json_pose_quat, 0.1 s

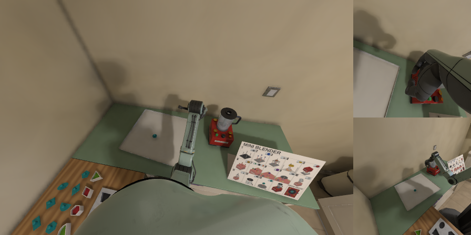R 514 -427 236, 0 1 -100, 51 -86 0, 9, tips 22 36 128, 24 75 130, 8 52 89, -14 48 79. Base. Head -29 49. Camera 98 -37 893, 57 -31 -76, -48 -88 0
{"arm": {"position": [0.514, -0.427, 0.236], "rotation": [0.003, -0.964, -0.267, -0.003], "gripper": 0.009, "thumb": [0.022, 0.036, 0.128], "index": [0.024, 0.075, 0.130], "middle": [0.008, 0.052, 0.089], "ring": [-0.014, 0.048, 0.079]}, "base": [0.000, 0.000, 0.000], "head": [-0.499, 0.861]}

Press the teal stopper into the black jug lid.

{"arm": {"position": [0.536, -0.385, 0.211], "rotation": [0.005, -0.964, -0.267, -0.004], "gripper": 0.011, "thumb": [0.022, 0.035, 0.129], "index": [0.024, 0.078, 0.131], "middle": [0.008, 0.052, 0.090], "ring": [-0.014, 0.048, 0.080]}}
